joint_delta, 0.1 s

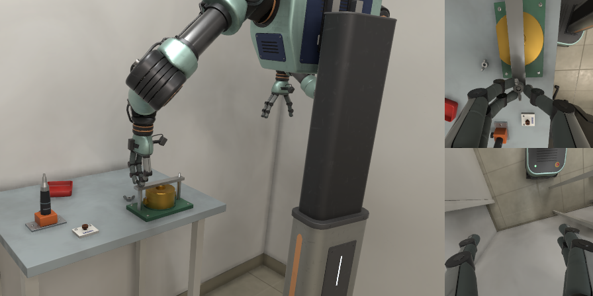R joints 27 13 88 13 -115 -91, 538 -319 1103, 0 0 -100, 0 100 0, 126, tips 0 -75 146, 12 74 147, -12 74 147. L joints -32 48 115 39 -72 27, 289 399 965, 7 1 -100, -99 -12 -7, 9, tips 0 15 145, 12 -12 147, -12 -8 146. Torso joints 945. Base. Camera -773 777 1380, 82 -51 -26, -51 -86 8

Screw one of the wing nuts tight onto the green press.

R500500501501500500500 L500511501514503428507t500504500i500497500m500495500 B500500500
